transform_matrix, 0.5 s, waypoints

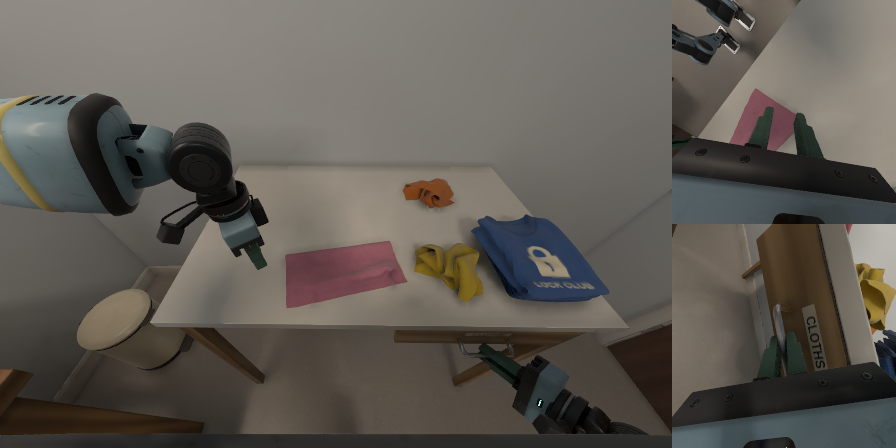R 344 -336 730, 77 49 -41, 47 0 88, 10. L 461 153 938, -1 -9 -100, 86 50 -5, 30. Base. Head 0 46. Camera 203 -1 1292, 70 0 -72, 0 -100 0
right matrix: -0.434 0.469 0.769 0.344 0.871 0.001 0.491 -0.336 0.230 0.883 -0.409 0.730; gripper: 0.010
left matrix: -0.502 0.865 -0.011 0.461 0.862 0.500 -0.087 0.153 -0.070 -0.054 -0.996 0.938; gripper: 0.030
base: 0.000 0.000 0.000
head: 0.000 0.801

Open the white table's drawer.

right matrix: -0.435 0.467 0.770 0.301 0.871 0.000 0.492 -0.336 0.230 0.884 -0.407 0.732; gripper: 0.000
left matrix: -0.502 0.865 -0.010 0.460 0.862 0.500 -0.088 0.153 -0.070 -0.053 -0.996 0.938
head: -0.001 0.801
